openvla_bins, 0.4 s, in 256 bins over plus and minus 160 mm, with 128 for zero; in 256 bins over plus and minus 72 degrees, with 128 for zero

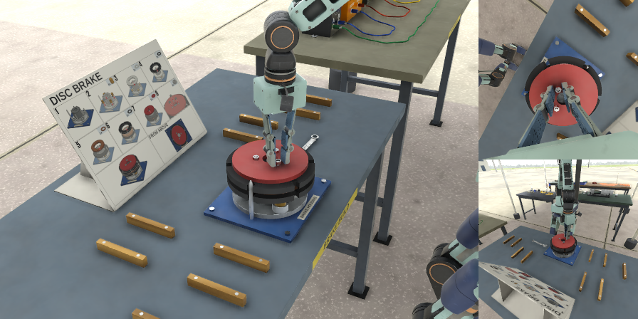R 86 -10 1163, 2 84 54, -93 21 -29, 20. Base. Camera 758, -3 -84 -53

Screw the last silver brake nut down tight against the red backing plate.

128 128 128 127 97 108 38 128 128 128
